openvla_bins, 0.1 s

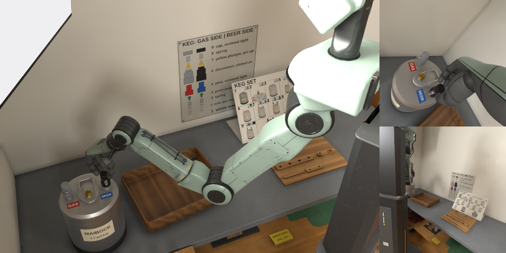R -302 160 1438, 3 77 64, -86 -31 41, 30, tips 19 31 149, 31 80 150, 8 81 150, -13 50 70. Base. Camera 2115, -3 -77 -64

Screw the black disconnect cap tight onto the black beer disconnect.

128 128 128 127 104 108 67 128 128 128 128 128 128 128 128 128 128 127 130 128 128 128
